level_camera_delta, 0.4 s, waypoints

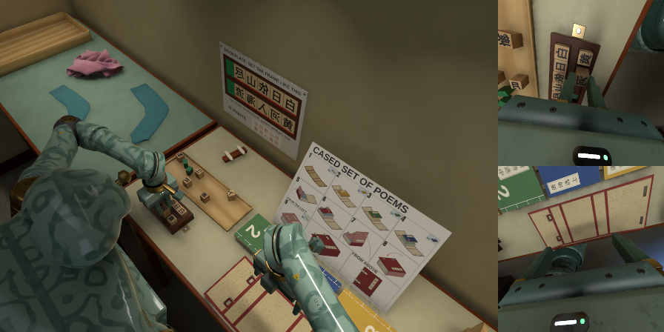R 69 779 290, -1 100 -1, 68 0 -73, 110. L -263 925 601, -1 100 0, -71 -1 -71, 23. Base. Camera 994, 1 77 64, 100 -1 0

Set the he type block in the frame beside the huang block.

R500500500 L503504499500500500491 B500500500
